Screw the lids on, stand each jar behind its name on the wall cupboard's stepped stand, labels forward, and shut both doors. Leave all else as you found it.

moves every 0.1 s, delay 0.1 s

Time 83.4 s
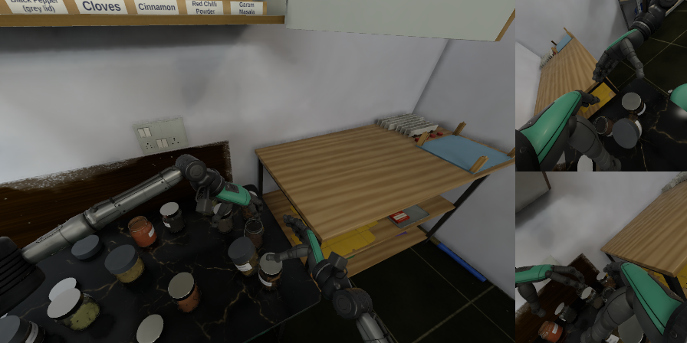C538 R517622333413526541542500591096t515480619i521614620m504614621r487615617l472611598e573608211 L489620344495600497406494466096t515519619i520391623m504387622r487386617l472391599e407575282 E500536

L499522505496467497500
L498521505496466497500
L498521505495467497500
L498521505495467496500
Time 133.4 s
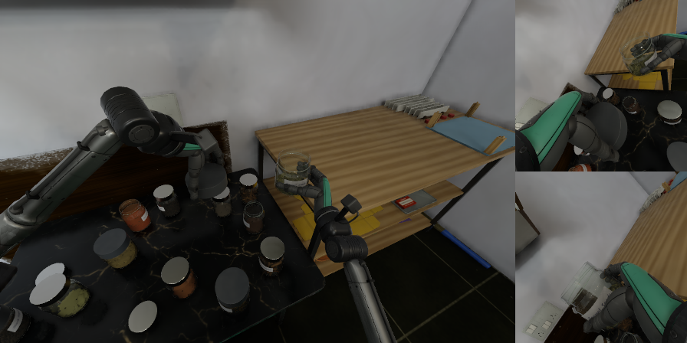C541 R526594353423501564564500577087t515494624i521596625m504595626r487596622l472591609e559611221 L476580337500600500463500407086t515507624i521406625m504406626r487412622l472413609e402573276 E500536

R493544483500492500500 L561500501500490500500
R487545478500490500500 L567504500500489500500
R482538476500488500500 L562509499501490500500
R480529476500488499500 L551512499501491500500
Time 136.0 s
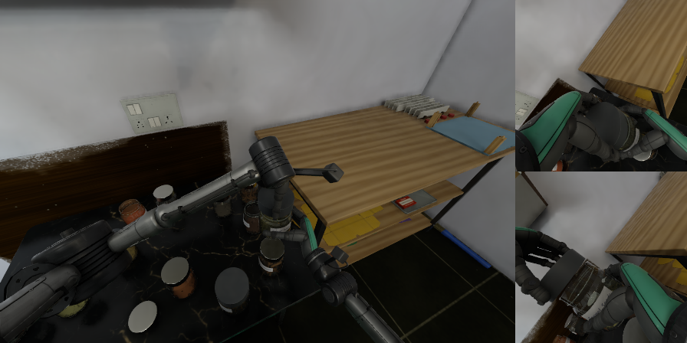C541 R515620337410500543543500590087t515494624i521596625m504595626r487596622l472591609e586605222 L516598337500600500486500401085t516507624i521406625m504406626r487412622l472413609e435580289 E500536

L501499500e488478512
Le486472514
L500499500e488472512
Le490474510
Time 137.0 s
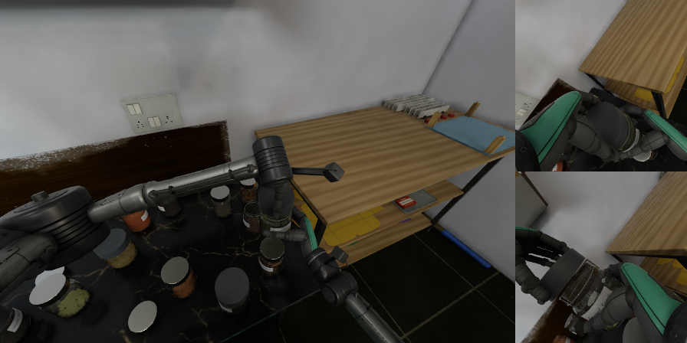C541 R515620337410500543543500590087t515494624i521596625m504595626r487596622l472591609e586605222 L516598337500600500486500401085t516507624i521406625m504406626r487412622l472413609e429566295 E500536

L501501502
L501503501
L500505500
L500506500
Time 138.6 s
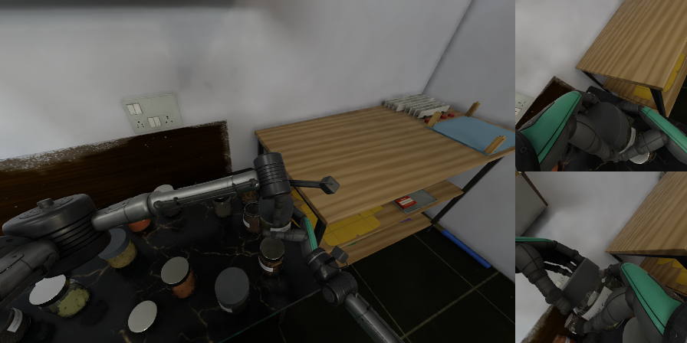C541 R515620337410500543543500590087t514494624i521596625m504595626r487596622l472591609e586605222 L516606337500600500486500401085t516507624i521406625m504407626r487412622l472413609e429569294 E500536

hold
hold
R500499500 L500499500
Rt503545500i500468499r501494501l500499500
hold
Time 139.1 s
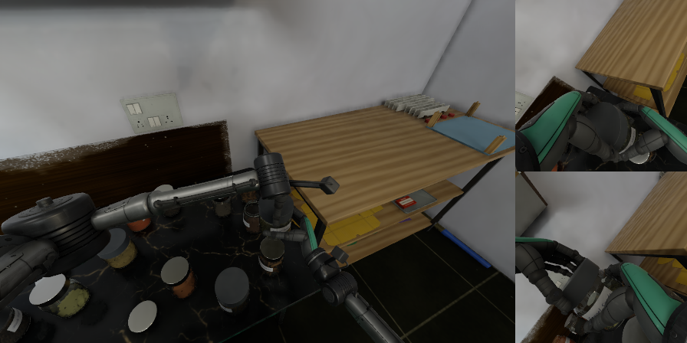C541 R515620337410500543543500590087t514494624i521596625m504595626r487596622l472591609e586605222 L516606337500600500486500401085t516507624i521406625m503407626r487412622l472413609e429568294 E500536

hold
Lt499456501m502516498
R500499499
L500500499500503500500
L500500499500513500500
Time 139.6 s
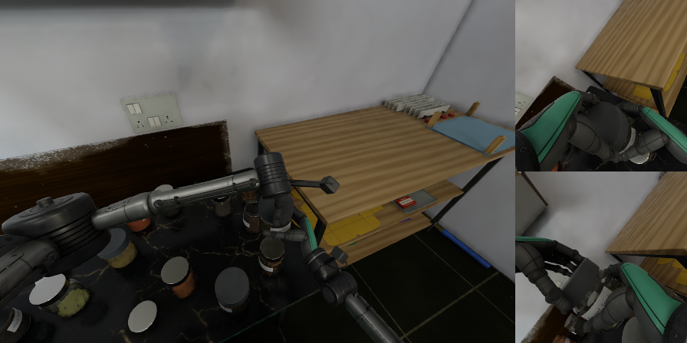C541 R515620337410500543543499590087t515494624i521596625m504595626r488596623l471589609e586605222 L516606337499600500486500401085t516507624i521406625m504407626r487412622l472413609e429568294 E500536

Rt501545500r500495500l501501500 L500500499500526500500
L500500499500540500500
L500501499500550499500
L500500499499554499500
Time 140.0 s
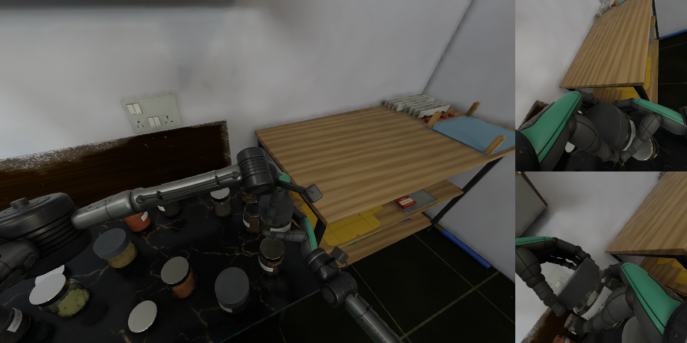C541 R515620337410500543543500590087t515494624i521596625m504595626r487596622l471590609e586605222 L516606337499600500446499416085t516507624i521406625m504406626r487412622l472413609e423567293 E500536

L500500499499553499500
L500500499500553499500
L500501499500553499500
L500500499499554500500
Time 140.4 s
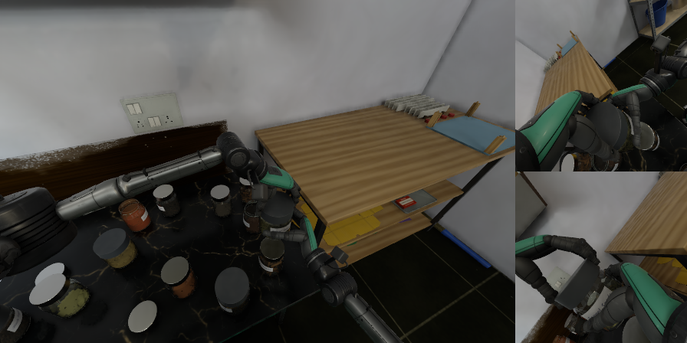C541 R515620337410500543543500590087t515494624i521596625m504595626r487596622l471590609e585605222 L516606336499600500403499476086t516507624i521406625m504406626r487412622l472413609e418564292 E500536

L500500498499555500500
L500501498499556500500
Rt500545500r500494501l502501500 L499501498499556500500e550487515
L499501498500556500500
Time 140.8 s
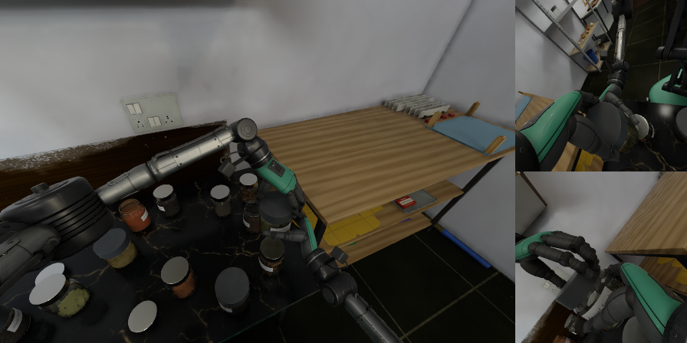C541 R515620337410500543543500590087t515494624i521596625m504595626r487596622l471590609e585605222 L516607336500600500413500550086t516507624i521406625m504406626r487412622l472413609e431563297 E500536

L499500499500554500500
L500501498499545501500t498456500
L500500498499533501500e540483501
L500500499500519501500
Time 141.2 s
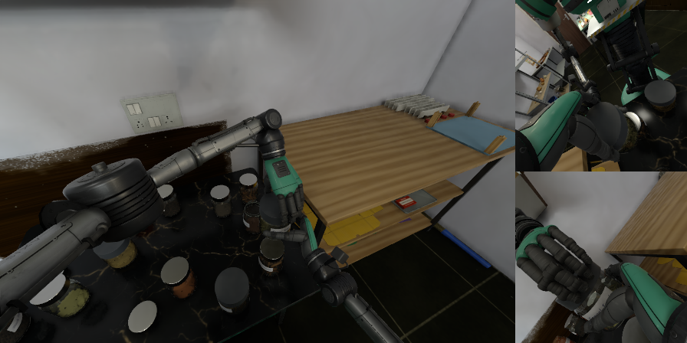C541 R515620337410500543543500590087t514494624i521596625m504595626r487596622l472591609e585605222 L516607336500600499465501594085t516507624i521407625m504407626r488413622l472413609e452556301 E500536

hold
hold
hold
Lt498467502i499527499m501512499r501504500
Rt503544500r501495500l501499500 L501500499501498500500t499489502i499509501m500504500r500501500
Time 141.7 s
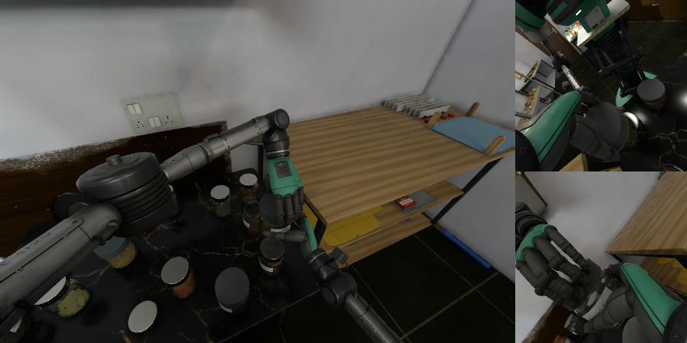C541 R515620337410499543543500590087t513494624i521596625m504595626r487596622l472591609e586605222 L516607336500600499475501597085t516507624i521407625m504407626r488413622l472413609e458553301 E500536

L501500499501497500500t500501500i500499500m500499500r500499500e495496503
L500500500500497500500t500501499m500499500r500498500l500498500e495495502
Rm500484499r500494501l501501500 L500500500500497500500t500500499i499498500m500498500r500498500l500499500e497497501
L500500500500496500500t500501499i499498500m500498500r500497500l500497500
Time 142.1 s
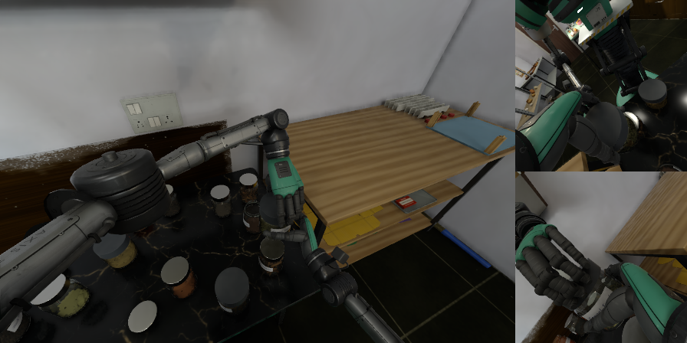C541 R515620337409499543543500591087t514494624i521596625m504595626r488596622l472591608e586605222 L516607336500600500472500596090t516510623i522404625m504405626r487411622l472412609e457552301 E500536

L500499499500492500500t500506497i499494500m500493500r500493500l500494498
Rr500495500l500499501 L500500499500488500500t502513493i500486496m500484497r500484500l500488495
L500499500500482500500t498511495i500488496r500481497l500487493
Rt503544500l500496501 L500499500500474500500t499506497r500486496l500486492
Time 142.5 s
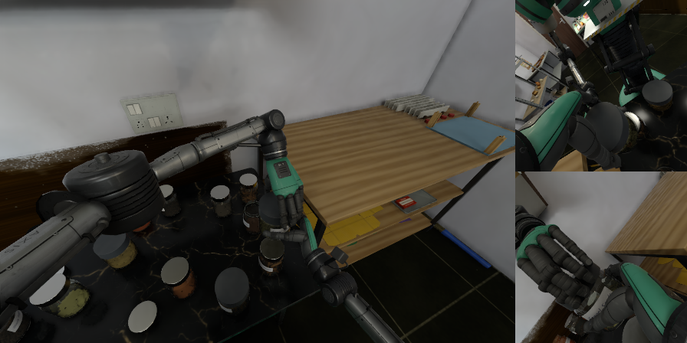C541 R514620337410500543543499590087t514494624i521596625m504595626r487596622l472592608e586605222 L516607336499600500462500592096t517517620i521396624m504396625r487402622l472406608e453553302 E500536

L500499500500462500500t499500500
Rr500494501l500499500 L500499500500451500500t500498501
L500498500501446500500t498496502
Rl500501500 L500499500501445500500t500496503
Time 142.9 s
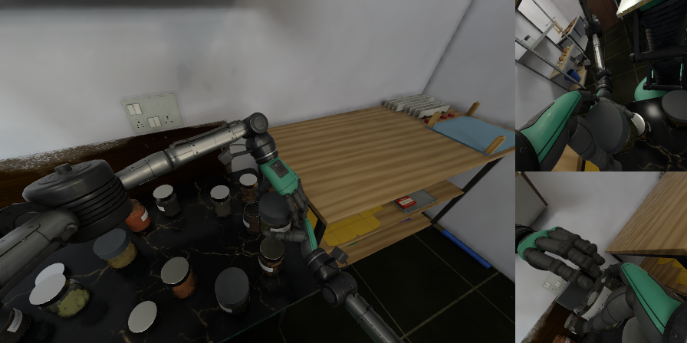C541 R515620337410500543543500590087t515494624i521596625m504595626r487596622l472590609e586605222 L516607336499600500421499562096t515521618i521389621m504388623r487388618l473396602e437557300 E500536

L500499500500446500500l499497498e458496488
L501499500500448499500t501499501
Rr500495500l501497501 L501499500501450499500e478498492
L501500500501452500500e491518491
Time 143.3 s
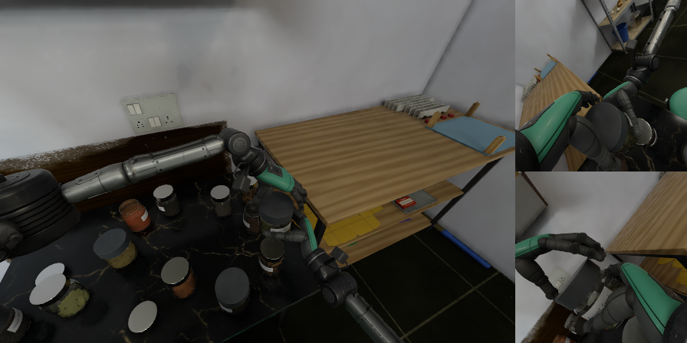C541 R515620337410500543543499590087t515494624i521596625m504595626r487596622l472591609e586605222 L516607336499600500401498490096t515518620i521389621m504388623r487388618l473395602e420557295 E500536

L501500501500450500500e503527492
L500499502500447500500
Rr501494500l500499500 L500499502501450500500
L501499501501460500500
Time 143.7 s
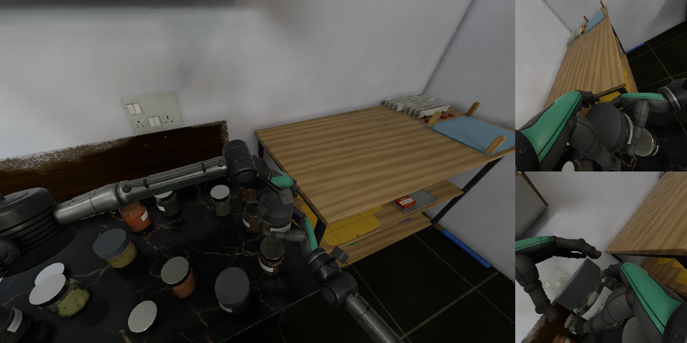C541 R515620337410500543543499590087t515494624i521596625m504595626r487595622l472590609e586605222 L517606336499600499431499427096t515518620i521389621m504388623r487388618l473395602e419564292 E500536

L501500501500474501500
L500500500500488501500
Rr500493501l500501500 L499500500
hold
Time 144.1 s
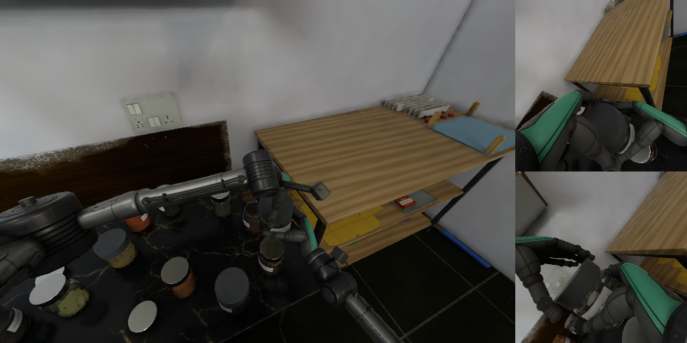C541 R515620337410500543543500590087t515494624i521596625m504595626r488595622l472589609e586605222 L517606337500600500466500406096t515518620i521389621m504388623r487388618l473395602e425567294 E500536

Rt501544500l501499500
Rr500494500l501497501 Lt500493503i500506503m500506503r500505503l499505503
Lt500488504i500511504m500512503r500510503l499510505
Lt500488503i500513503m500513502r500511503l500510505
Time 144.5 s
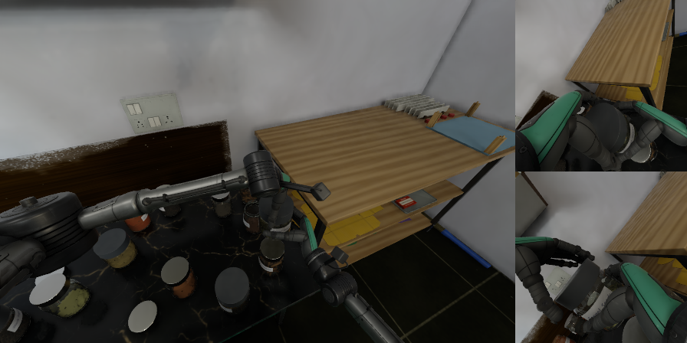C541 R515620337410500543543500590087t515493624i521596625m504595626r487595622l472590609e586605222 L517606337500600500466500406096t515516621i521390622m504390623r487389619l473397603e425567294 E500536

Lt500491501i500509501m500511500r500510501l500504502
Lt500507498i500509500m500512500r500511500l500503501
Rm501485499r501493501l500499500 Lm500505500r500511500
Lt500498501i500503501m500501500r500505500l500501500
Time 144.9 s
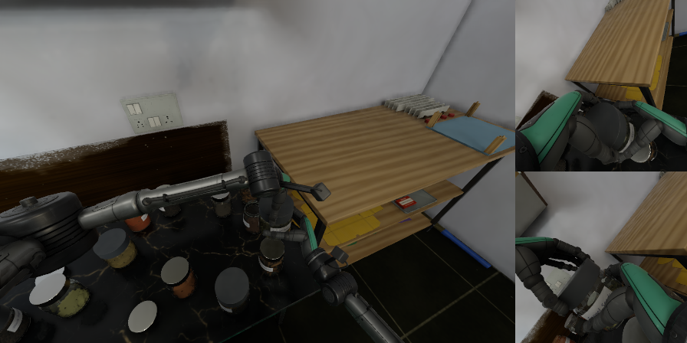C541 R515620337410500543543500590087t515493624i521596625m504595626r487595622l472589609e586605222 L517606337500600500466500406089t516509623i521405625m504404625r488404622l472407608e425567294 E500536

Lt500476504i500511502m500505500r500502500
Lt501458502i500521501m500510500
Lt501456499i499525499m500513499
Lt501456500i499532497m500520498r500507500
